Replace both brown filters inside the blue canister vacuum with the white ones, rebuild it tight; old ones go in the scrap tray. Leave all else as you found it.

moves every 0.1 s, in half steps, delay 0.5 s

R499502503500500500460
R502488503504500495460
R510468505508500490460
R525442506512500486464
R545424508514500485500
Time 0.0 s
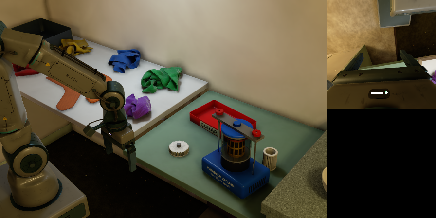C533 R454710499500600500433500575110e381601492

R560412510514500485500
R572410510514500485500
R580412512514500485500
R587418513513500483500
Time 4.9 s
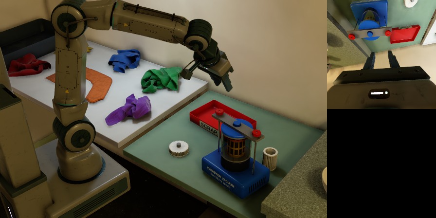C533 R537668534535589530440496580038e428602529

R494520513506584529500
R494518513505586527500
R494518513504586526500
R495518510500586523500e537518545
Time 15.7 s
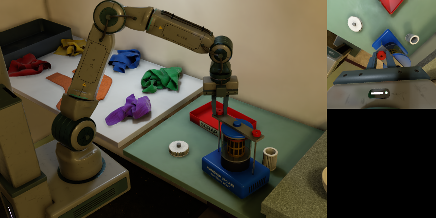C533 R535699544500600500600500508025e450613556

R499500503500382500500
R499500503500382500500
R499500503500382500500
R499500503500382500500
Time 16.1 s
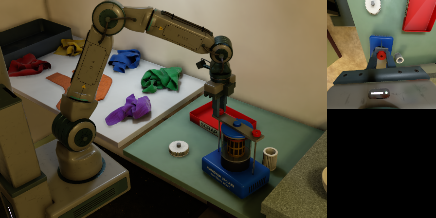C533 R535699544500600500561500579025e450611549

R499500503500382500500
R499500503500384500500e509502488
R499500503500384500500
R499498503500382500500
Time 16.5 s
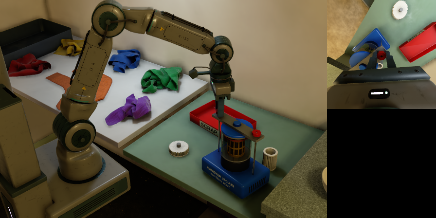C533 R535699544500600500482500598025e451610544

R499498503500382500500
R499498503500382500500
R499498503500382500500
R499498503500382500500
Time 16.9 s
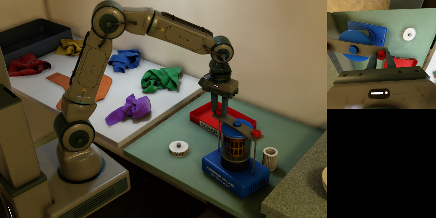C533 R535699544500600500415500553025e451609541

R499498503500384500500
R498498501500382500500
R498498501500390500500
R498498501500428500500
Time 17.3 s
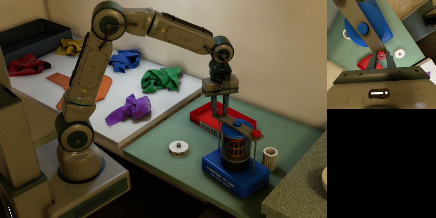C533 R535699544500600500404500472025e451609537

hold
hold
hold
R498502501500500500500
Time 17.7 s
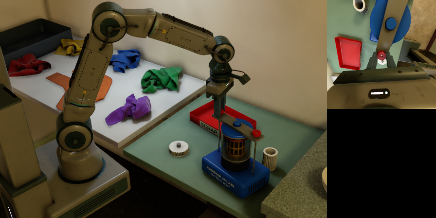C533 R535699544500600500457500410025e452609534

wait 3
R498500501500504500510
R498498501500514500500
R497500502499552498500
R498502504499590498500
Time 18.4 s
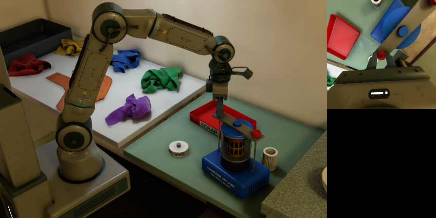C533 R535699544500600500487500401025e452609533

R498502504500612500500
R499502503500618500500
R498502501500618500500
R497502502500618500500
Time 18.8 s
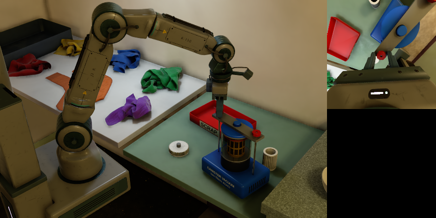C533 R535699544500600500479500402035e452609533

R498502501500616500500
R499502503500616500500
R499502503500618500500
R497502502500618500500
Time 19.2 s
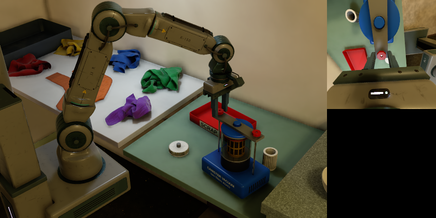C533 R535699544500600500416500446035e451609535

R498502501500618500500
R498500501500618500500
R498500501500618500500
R497502502500616500500
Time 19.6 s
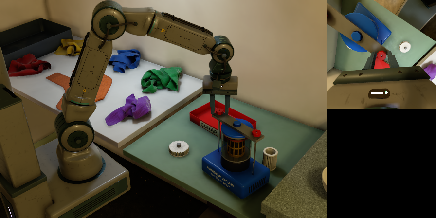C533 R535699544500600500403500526035e451609538

R498502504500616500500e507508526
R499502503500618500500
R499502503500618500500
R498502501500618500500
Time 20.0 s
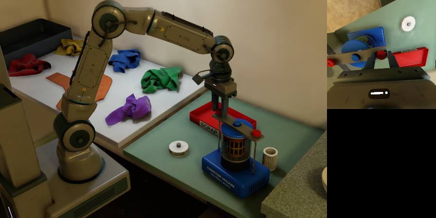C533 R535699544500600500455500589035e451610542

R497502502499616498500
R497502502499616498500
R497502502500618500500
R498502501500618500500
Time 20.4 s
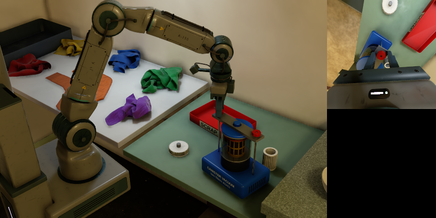C533 R535699544500600500536500593035e451610547

R498502501500618500500e513518537
R498502501500616500500
R498500504500616500500
R499500503500610500500
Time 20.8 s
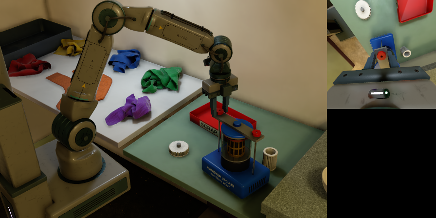C533 R535699544500600500593500536035e450611551

R497502502500574500500
R498502501499532498485
R498502501499502498500
R498502501500484500500
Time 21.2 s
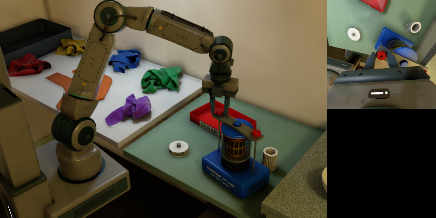C533 R535699544500600500589501455035e450614559

R497502502500444500500
R497500502500406500500
R497500502500386500500
R497500502500382500500
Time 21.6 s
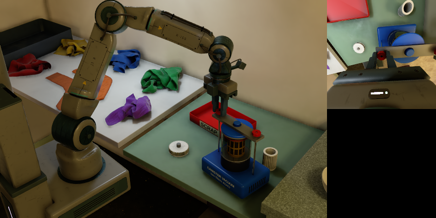C533 R535699544500600500561500421025e451616564

R498500501500384500500
R498500501500384500500
R498500501500382500500
R498500501498382501500
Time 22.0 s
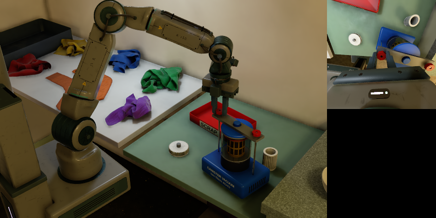C533 R535699544500600500590500457025e450614560

R498500501498382501500
R498500501498384501500
R498500501498384501500
R498500501500382500500
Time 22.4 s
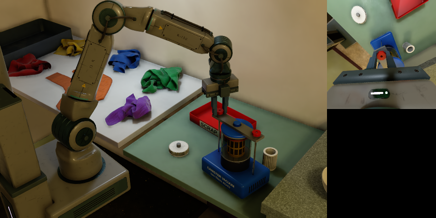C533 R535699544500600500596500528025e450612552

R498500501499382498500
R498500501499382498500
R498500501499382498500
R499500503499382498500
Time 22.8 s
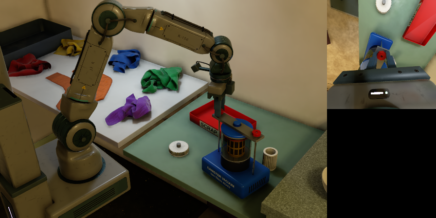C533 R535699544500600500534500594025e450610547

R499500503499384498500
R499500503499384498500e508504490
R499500503499382498500
R498500501499382498500
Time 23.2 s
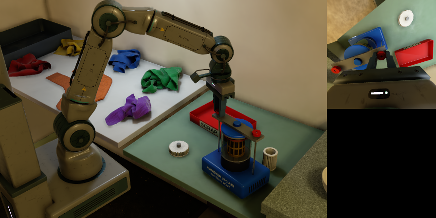C533 R535699544500600500462500592025e451609542

R498500501499382498500
R498498501499382498500
R498498501500382500500
R498498501500382500500
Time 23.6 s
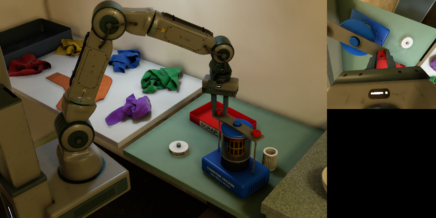C533 R535699544500600500403499524025e451609539

R498498501500384500500
R498498501500392500500
R498498501500430500500
R498498501500470500500
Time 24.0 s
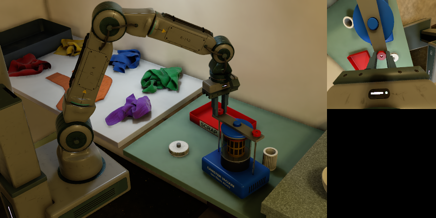C533 R535699544500600500412500452025e451609536

hold
hold
R498498501500504500510
R498498501500514500500
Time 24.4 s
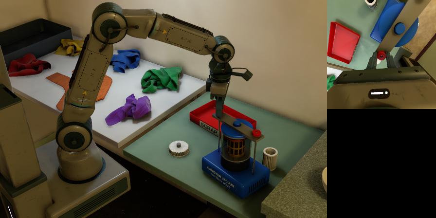C533 R535699544500600500481500402025e452609533

R497500502500548500500
R498504504500584500500
R498504504500604500500
R498502501500608500500
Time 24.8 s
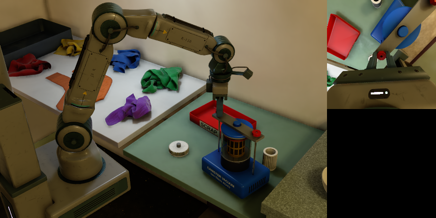C533 R535699544500600500487500401025e452609532

R498502501500608500500
R498502501500606500500
R497502502500606500500
R497502502500608500500
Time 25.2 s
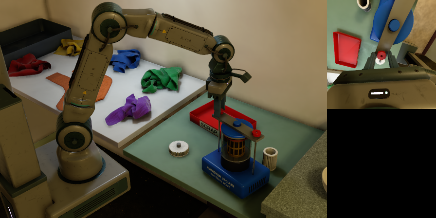C533 R535699544500600500457500410035e452609533

R499502503500608500500
R499502503500608500500
R498502501500608500500
R497502502500600500500e508506521
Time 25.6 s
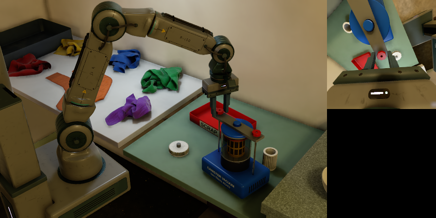C533 R535699544500600500403500474035e451609536

R498502501500566500500
R499500503500530500485
R498500501500506500500
R498500501500488500500
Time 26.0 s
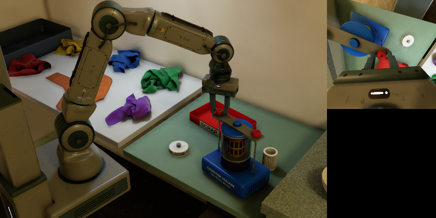C533 R535699544500600500413500549035e451609539

R498500501500452500500
R498500501498416501500
R498500501500396500500
R498500501500392500500
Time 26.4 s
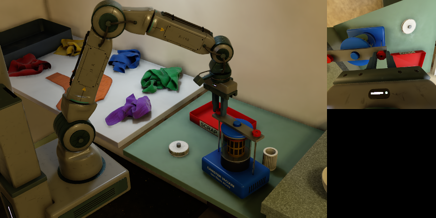C533 R535699544500600500439500579025e451609542

R498500501500390500500
R498500501499390498500
R498500501499392498500
R498500501500392500500
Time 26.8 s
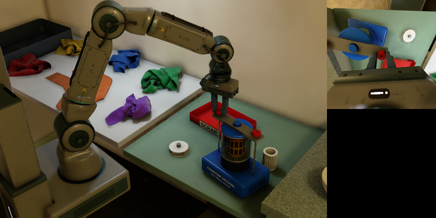C533 R535699544500600500417500556025e451609540

R498498501500392500500
R498496501499390498500
R498496501499390498500
R498498501500398500500
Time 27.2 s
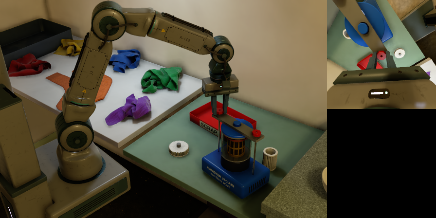C533 R535699544500600500404500473025e451609537

R499500503498436501500
R498500501500474500500
hold
R498502501
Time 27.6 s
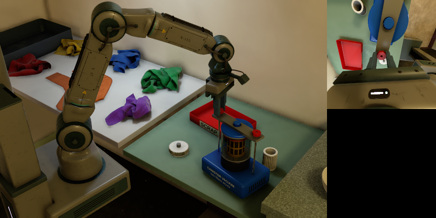C533 R535699544500600500442500418025e451609534

hold
hold
hold
R501502502
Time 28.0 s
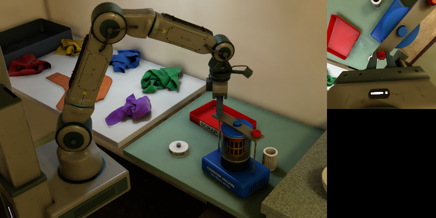C533 R535698544500600500487500401025e452609532

hold
hold
R501500502
R501498502
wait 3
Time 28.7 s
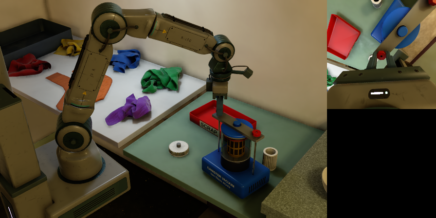C533 R535698544500600501487501401025e452609532

R500494500
R500488500
R501482502
R497480499
R484482493500504500500
R471488483500512500500
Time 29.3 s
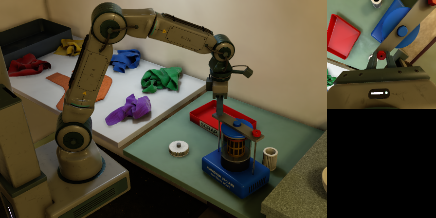C533 R535698544499600501487501401025e452609532

R453504472498534501500
R442520465498556501500
R439538465500574500500
R444550469500584500500
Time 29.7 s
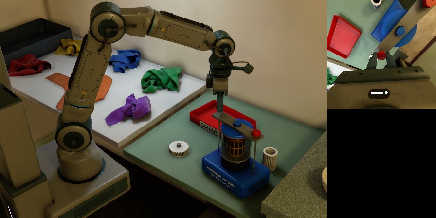C533 R535694544500600501487501401025e451608532

R452562475500588500500
R458568481500588500500
R465574484500588500500
R472576489500588500500
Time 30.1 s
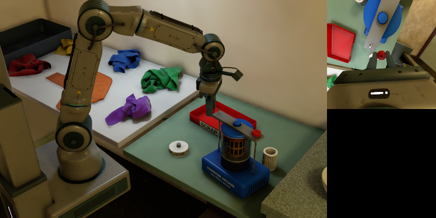C533 R527695538500600500465500406025e443605530

R478580495500586500500
R482582497500586500500
R487582498500588500500
R492582502500588500500
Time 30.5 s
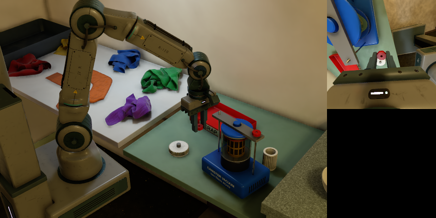C533 R516708532500600500413500450025e439604530

R494582506500588500500e565530531
R495584508500586500500e567536534
R500584507500572500500e571540529
R501582506500554500500
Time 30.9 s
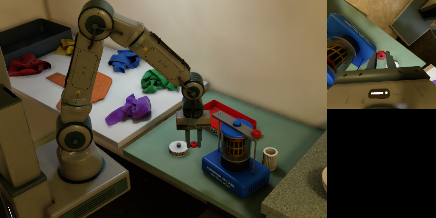C533 R511725530500600500400500510025e444606532

R501564506500530500500
R499544505500512500500
R499520503
hold
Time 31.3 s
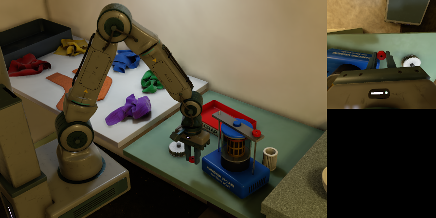C533 R511742531500600500425500566025e455611538

hold
hold
hold
hold
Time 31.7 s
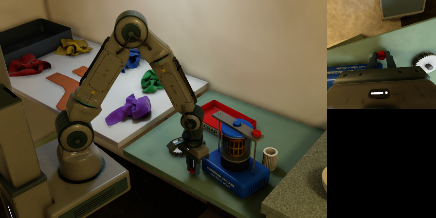C533 R511753532499600500439500579025e466618542

hold
R498500501
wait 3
R498504501
R498508501
R498512501
R499512503
R499510503
R499508503
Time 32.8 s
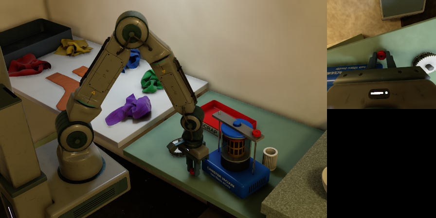C533 R511753532500600500439500579025e467618541

R498510501
R498510501
R498502501
hold
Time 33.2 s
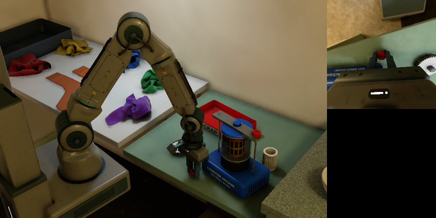C533 R511755532500600500439500579025e468619541

hold
hold
hold
hold
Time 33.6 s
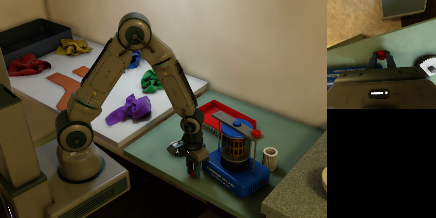C533 R511756532500600500439500579025e469620541

R499502503500500500512
hold
hold
R498500501
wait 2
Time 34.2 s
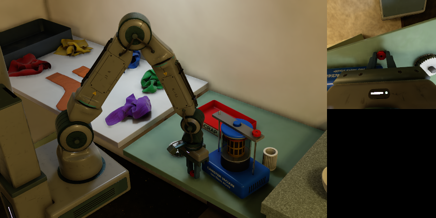C533 R511756532500600500439500579025e469620541

R498494501
R498486501
R498478501
R498470501499502498500
R498450497499512498500
R497432490500528500500
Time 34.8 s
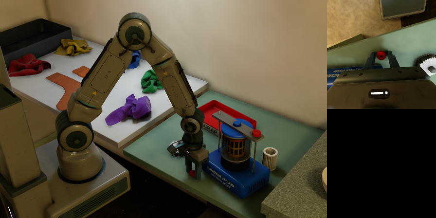C533 R511756532500600500439500579037e469620541

R498424480500554500500
R499424475500576500500
R502428473500588500500
R504432472500592500500
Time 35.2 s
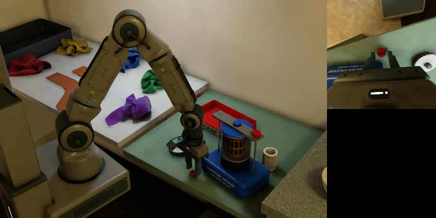C533 R511750532500600500440500580037e465617541

R510436470500594500500
R514436468500594500500
R519438470500594500500
R525440471498594501500
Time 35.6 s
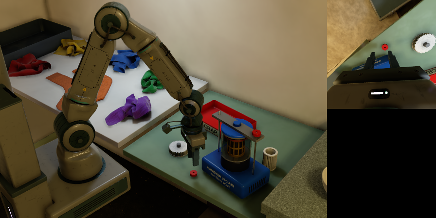C533 R511737528500600500470500595037e453610541

R531442474498594501500
R537444475500594500500e526514524
R540448478500594500500
R545450482500594500500
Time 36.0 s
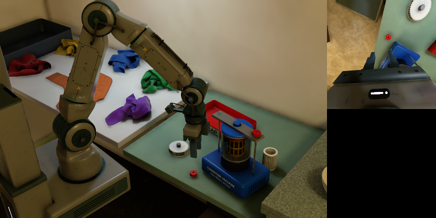C533 R513721521501600500543500590037e446607540

R552454485500594500500
R556458487500592500500
R558462491500592500500
R560466494499594498500
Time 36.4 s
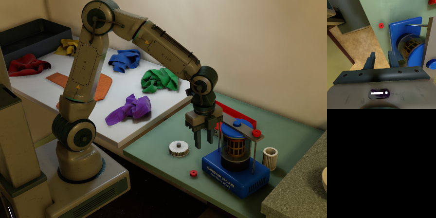C533 R520709515500600500590500544037e446608543

R563468497499594498500
R567472499500592500500
R573476500500590500500
R578482504500584500500
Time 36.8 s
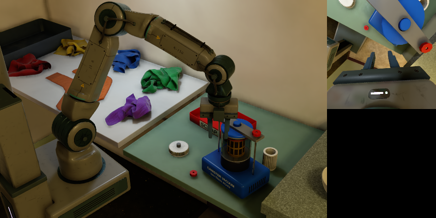C533 R530700512499600500599501487037e454612549

R569492510499560498500
R555504509499532498500
R529516506499512498500
R511522503502504499500
